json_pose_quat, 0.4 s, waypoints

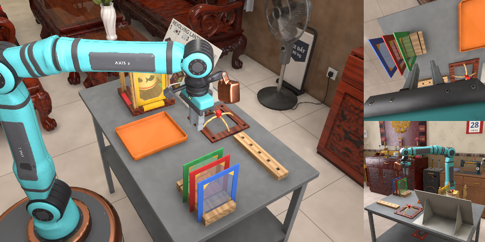R 413 -450 268, 0 0 -100, 32 95 0, 26. Base. Camera -209 -936 918, 58 51 -63, 65 -76 -1
{"arm": {"position": [0.413, -0.450, 0.268], "rotation": [0.001, 0.164, 0.986, 0.001], "gripper": 0.026}, "base": [0.000, 0.000, 0.000]}

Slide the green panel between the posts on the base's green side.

{"arm": {"position": [0.380, -0.504, 0.223], "rotation": [-0.002, 0.160, 0.987, -0.002]}}
